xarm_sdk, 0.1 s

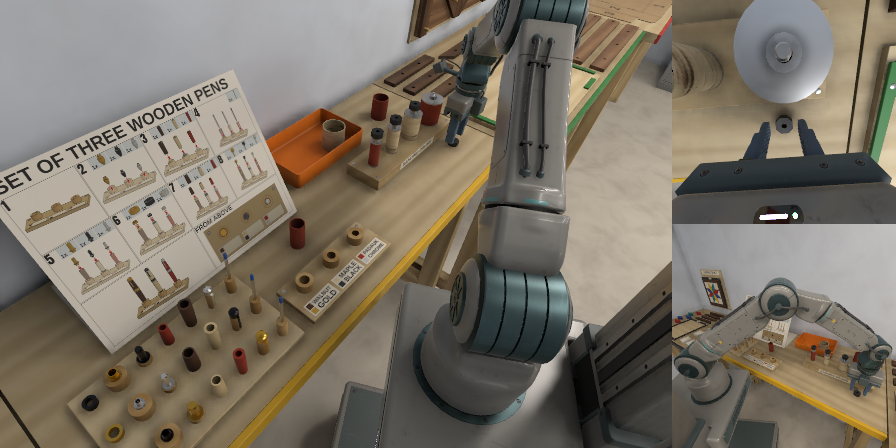R 101 -623 893, 0 -1 -100, -44 -90 1, 39. Base. Camera 217 312 1495, 12 -67 -73, -97 -23 5
arm.set_servo_cartesian([101.5, -622.6, 893.4, 179.7, -0.2, -25.9])
arm.set_gripper_position(301)
base.move(0.0, 0.0, 0.0)

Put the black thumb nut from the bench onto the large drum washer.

arm.set_servo_cartesian([100.5, -622.8, 879.9, 179.6, -0.2, -25.9])
base.move(-0.1, 0.0, 0.0)
